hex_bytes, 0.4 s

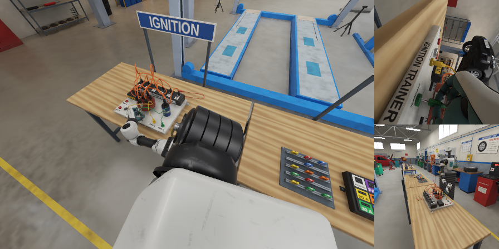R -315 667 559, 45 46 77, -83 -11 55, 1, tips 16 35 106, 18 57 108, 6 45 63, -10 43 56, -22 42 51. Base. Head -73 55. Camera 736, 0 82 57, 100 0 0

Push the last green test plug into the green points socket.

7A98097EB800800800FFF800800800800800800800800800800800800800800800800800800800800
